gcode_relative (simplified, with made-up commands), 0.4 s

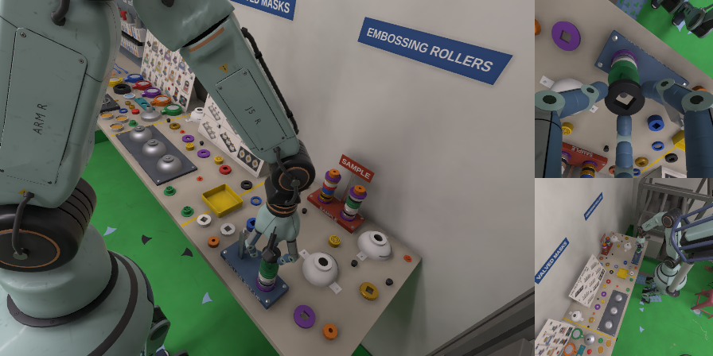R 313 -188 161, 0 -1 -100, -5 100 -1, 39, tips 0 -27 146, 25 15 146, -23 13 146. Base. Camera 24 -400 678, 57 51 -65, 73 -67 11

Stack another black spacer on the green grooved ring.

G91 G1 X0.2 Y-0.1 Z-20.7 A0.5 B-0.1 C-0.3 S24.4
